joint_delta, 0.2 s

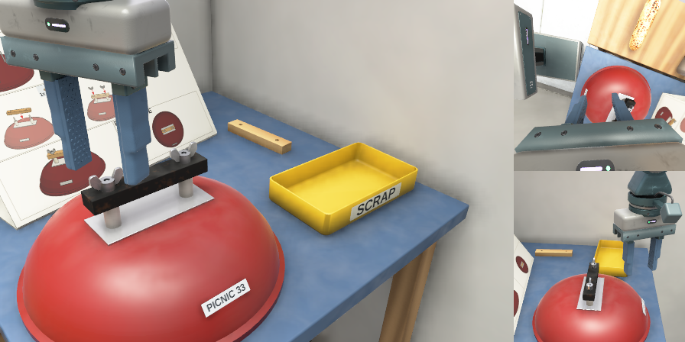R joints -5 7 0 109 0 65 80, 472 37 234, -1 0 -100, 96 26 -1, 46. Torso joints 451. Base. Camera 182 219 408, 53 -69 -49, -78 -62 2

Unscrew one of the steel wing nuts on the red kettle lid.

R500498500501500500500500 B551498459
